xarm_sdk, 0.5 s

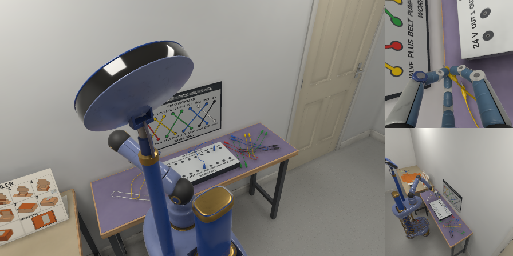R 581 -107 93, 43 -60 -68, -39 55 -74, 7, tips 0 -9 145, 12 4 146, -12 5 146. Base. Camera -584 340 1157, 69 -45 -57, -58 -81 -6
arm.set_servo_cartesian([580.5, -106.7, 93.0, -132.6, 0.1, -144.4])
arm.set_gripper_position(42)
arm.move_thumb(0.0, -8.9, 144.9)
arm.move_index(11.8, 4.3, 145.8)
arm.move_middle(-12.2, 4.5, 145.5)
base.move(0.0, 0.0, 0.0)

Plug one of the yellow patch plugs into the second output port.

arm.set_servo_cartesian([563.5, -133.0, 192.7, -149.6, 14.0, -156.8])
arm.set_gripper_position(0)
arm.move_thumb(0.0, -7.4, 143.7)
arm.move_index(4.3, 2.7, 142.5)
arm.move_middle(-4.8, 2.6, 142.1)
